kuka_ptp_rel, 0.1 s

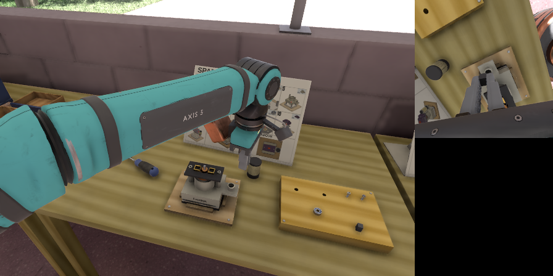R joints 22 -2 97 0 85 -109, 598 -220 1009, 0 -1 -100, -100 6 0, 11. Camera 138 -316 1434, 73 32 -60, 41 -91 1

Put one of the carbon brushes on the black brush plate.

PTP_REL {A1 -1.68, A2 -0.72, A3 0.77, A4 0.11, A5 0.02, A6 -0.86}
GRIP(0.0)
